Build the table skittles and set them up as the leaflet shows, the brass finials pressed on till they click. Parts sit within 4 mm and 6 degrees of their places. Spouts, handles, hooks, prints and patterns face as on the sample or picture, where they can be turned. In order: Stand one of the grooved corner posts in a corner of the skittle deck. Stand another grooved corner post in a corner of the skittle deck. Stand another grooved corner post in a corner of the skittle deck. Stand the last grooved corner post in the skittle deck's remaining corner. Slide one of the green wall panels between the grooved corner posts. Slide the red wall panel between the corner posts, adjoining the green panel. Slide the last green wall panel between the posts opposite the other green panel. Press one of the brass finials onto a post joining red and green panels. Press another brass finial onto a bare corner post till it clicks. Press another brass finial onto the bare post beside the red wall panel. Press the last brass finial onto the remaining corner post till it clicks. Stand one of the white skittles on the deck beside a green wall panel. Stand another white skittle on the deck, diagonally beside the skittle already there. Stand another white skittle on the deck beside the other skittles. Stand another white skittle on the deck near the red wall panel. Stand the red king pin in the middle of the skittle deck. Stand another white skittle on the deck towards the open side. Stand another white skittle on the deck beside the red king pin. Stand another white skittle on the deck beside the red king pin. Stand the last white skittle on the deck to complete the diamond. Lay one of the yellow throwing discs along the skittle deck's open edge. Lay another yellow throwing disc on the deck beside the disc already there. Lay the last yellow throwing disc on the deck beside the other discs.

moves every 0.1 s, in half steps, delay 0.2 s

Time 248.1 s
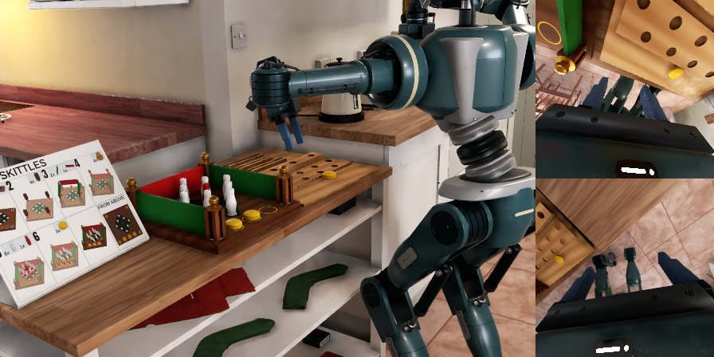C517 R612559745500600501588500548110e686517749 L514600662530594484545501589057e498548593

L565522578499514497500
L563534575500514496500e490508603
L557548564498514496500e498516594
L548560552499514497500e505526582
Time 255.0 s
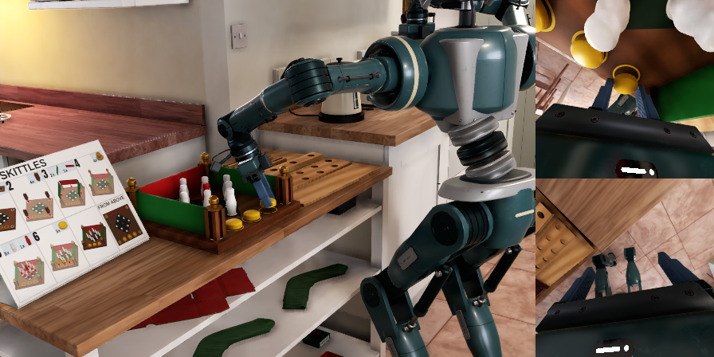C517 R612559745500600501588500548110e686518749 L494627616538592496510501599039e517543567

L500504500
hold
hold
L500500500500498500518
hold
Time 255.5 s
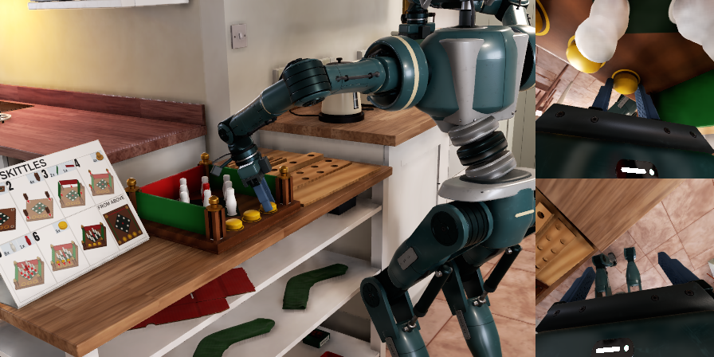C517 R612559745500600501588500548110e686518749 L494628616538592496510501599039e516543568

L500500500500500500500
hold
L500498500
L500492500
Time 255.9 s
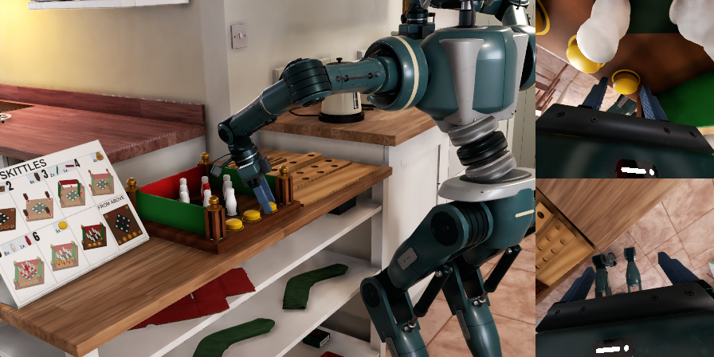C517 R612559745500600501588500548110e686518749 L494629615538592496509501600057e517543567

L500484500e507506492
L500474500
L500470500501500503500
L500470500500500507500
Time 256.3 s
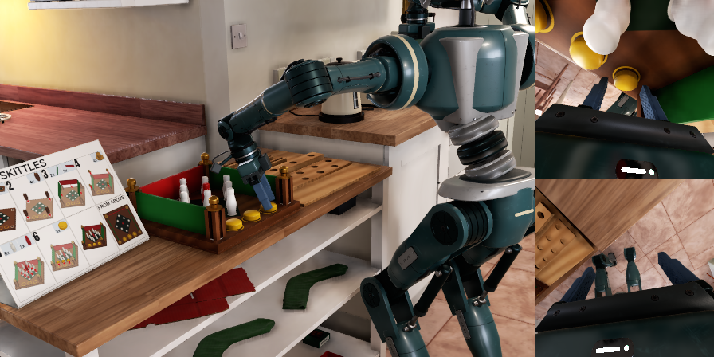C517 R612558744500600501588500548110e686517749 L494625616538592496509500600057e518543566

L498456499500500512500
L496434500501500517500
L496420500504500521500
L496416500503500523500e542498472
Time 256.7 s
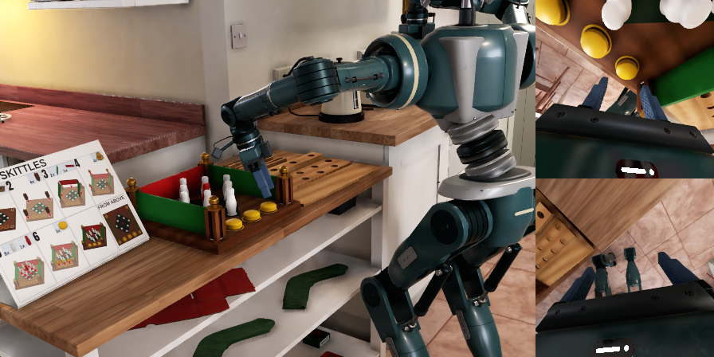C517 R612559745500600501588500547110e686517749 L494614616529596496510501600057e523541562

L496416500502500524500
L496414502503500523500
L496420502504500521500
L497430501502502520500
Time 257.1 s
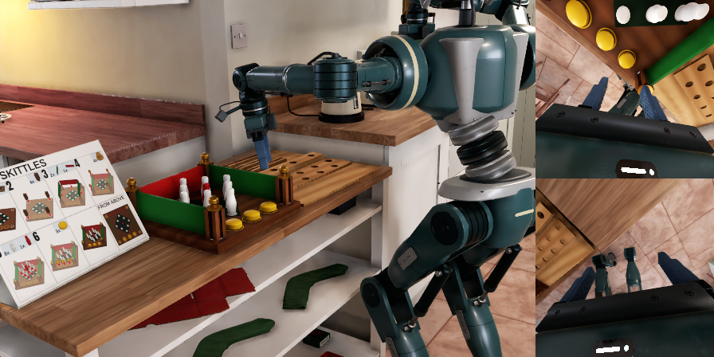C517 R612559745500600501588500547110e686518749 L493598616513599498509501600057e530540558

L499450502501502514500e511504493
L501476503500500507500
L501494503
hold
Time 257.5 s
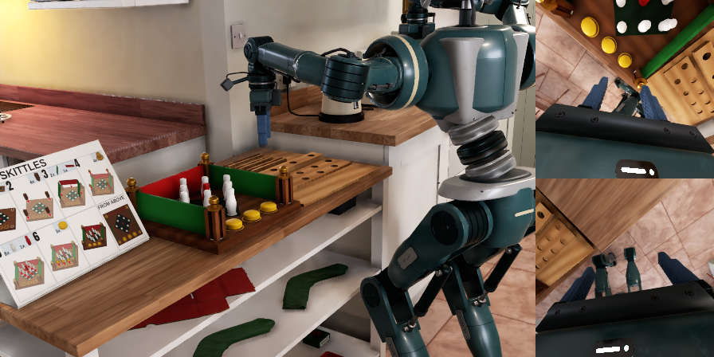C517 R612559745500600501588500548110e686517749 L492585616500600499510501599057e535539556

hold
L500500500
hold
hold
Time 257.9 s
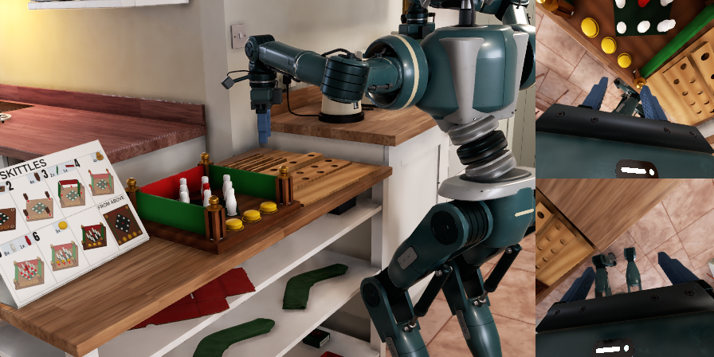C517 R612559745500600501588500548110e686517749 L492584616500600499510501599057e535540556

hold
hold
hold
hold
